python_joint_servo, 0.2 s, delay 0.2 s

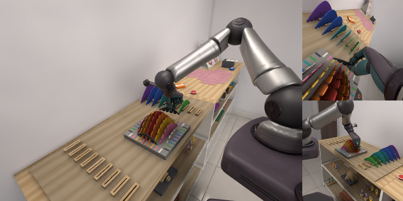R joints 33 61 72 112 -94 94 141, 492 25 110, 2 -3 -100, 40 -91 3, 0, tips 16 40 124, 23 53 125, 7 53 125, -10 42 56, -22 42 51. Torso joints 663. Base. Camera 14 503 524, 71 -52 -48, -61 -79 -5
arm.servo_j([0.571, 1.070, 1.250, 1.961, -1.641, 1.634, 2.465])
arm.gripper.move(0.000)
arm.move_thumb(0.016, 0.040, 0.124)
arm.move_index(0.023, 0.053, 0.125)
arm.move_middle(0.007, 0.053, 0.125)
arm.move_ring(-0.010, 0.042, 0.056)
arm.move_little(-0.022, 0.042, 0.051)
torso.move(0.663)
base.move(0.000, 0.000, 0.000)

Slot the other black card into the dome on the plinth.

arm.servo_j([0.405, 1.076, 1.147, 1.877, -1.556, 1.698, 2.639])
arm.move_thumb(0.017, 0.055, 0.118)
arm.move_index(0.021, 0.045, 0.122)
arm.move_middle(0.006, 0.046, 0.121)
arm.move_ring(-0.011, 0.042, 0.056)
arm.move_little(-0.021, 0.041, 0.052)
